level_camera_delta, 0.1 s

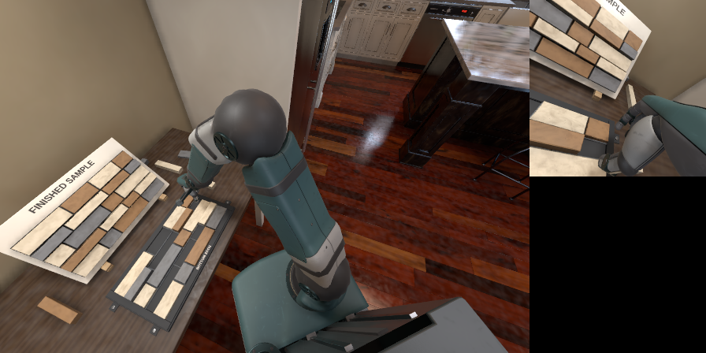R -288 664 409, -5 100 -4, -72 0 70, 30, tips 15 16 124, 15 78 125, 6 43 74. Base. Camera 1573, 0 80 60, 100 0 0

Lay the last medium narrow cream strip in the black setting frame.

R515500531495518506499t500500500i500500500m500501500
